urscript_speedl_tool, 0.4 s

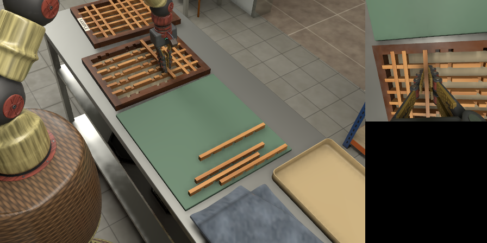R -35 1007 1212, 6 100 3, -84 7 -53, 11. Base. Camera 1056, 2 74 67, 100 -3 0

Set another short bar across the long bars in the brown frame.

speedl(in_tool([-0.004, -0.002, 0.007, -0.15, 0.06, 0.00]), a=5)
rq_move(255)
set_base([0.000, 0.000, 0.000])
